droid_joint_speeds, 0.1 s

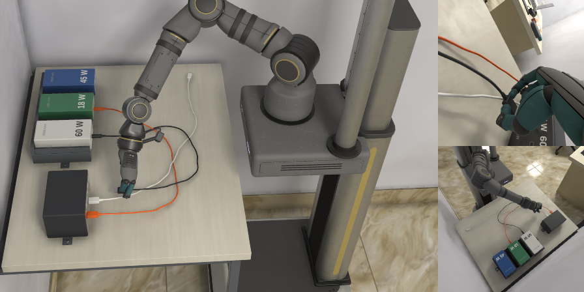R joints 33 66 53 100 -21 17 -85, 504 186 44, 28 4 -96, 0 100 4, 6, tips 15 25 91, 16 51 92, 5 38 53. Torso joints 576. Base. Camera 413 1276 1281, -10 -71 -70, -99 9 5

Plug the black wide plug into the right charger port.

[0.00, 0.00, 0.00, 0.00, 0.00, 0.00, 0.00, 1.00, 0.000, 0.000, 0.000, 0.000, 0.000, 0.000, 0.000, 0.000, 0.000, 0.000, 0.000, 0.000, 0.00]
